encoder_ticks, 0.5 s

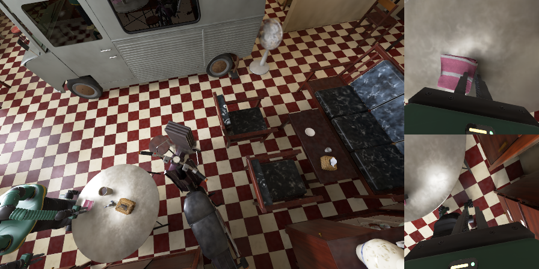R joints 33 11 24 120 -6 50 -5, 403 -266 797, 0 0 -100, -1 -100 0, 20. L joints -27 49 -13 98 7 35 6, 499 83 614, 1 10 -99, -13 -99 -10, 22. Torso joints 434. Base. Camera 1788 309 2235, -9 39 -92, 99 8 -6
2424,2175,2320,3415,1982,2614,1990,20,1737,2608,1903,3163,2128,2445,2114,22,434,0,0,2048

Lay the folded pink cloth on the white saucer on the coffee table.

2423,2175,2320,3414,1982,2615,1991,20,1747,2612,1903,3163,2126,2443,2105,17,434,0,0,2048
